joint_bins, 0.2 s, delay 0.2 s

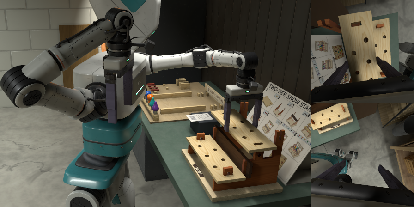R joints 27 119 29 122 149 -115 47, 180 -321 371, 0 0 -100, 0 -100 0, 128. L joints 100 9 -84 65 94 -102 -7, 538 44 195, 2 2 -100, -89 -46 -3, 107. Torso joints 391. Base. Camera 498 -1252 786, -21 90 -37, 97 23 2

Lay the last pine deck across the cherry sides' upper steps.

128 128 128 128 128 128 128 255 128 128 128 127 128 128 127 193 128 128 128 128
